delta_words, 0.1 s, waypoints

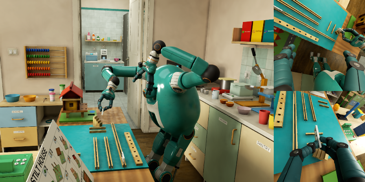R -204 448 1499, -25 63 -73, -93 -37 -1, 0, tips 0 -7 144, 12 7 146, -12 5 147. L 32 262 1345, -37 92 9, -52 -29 80, 126, tips 0 75 145, 12 -73 147, -12 -73 147. Base. Camera 578, 1 21 98, 100 -3 0

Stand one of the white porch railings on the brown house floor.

R left 1 up 9 away 3 open 1t500521488i500484492m500483492 L left 1t500500500i500499500m500499500 B500499500
